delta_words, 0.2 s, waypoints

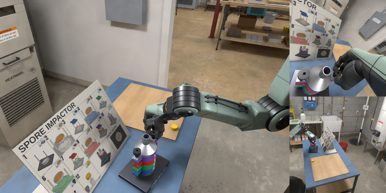R 51 556 568, -1 100 0, -39 -1 92, 13, tips 13 42 147, 33 73 150, 6 75 150, -13 52 67. Base. Camera 1520, 2 57 82, 100 -3 0

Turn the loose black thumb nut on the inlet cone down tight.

R right 3 up 1 near 1 tipaway 0 close 13t505507498i498495498m500495498r500500500 B500500500
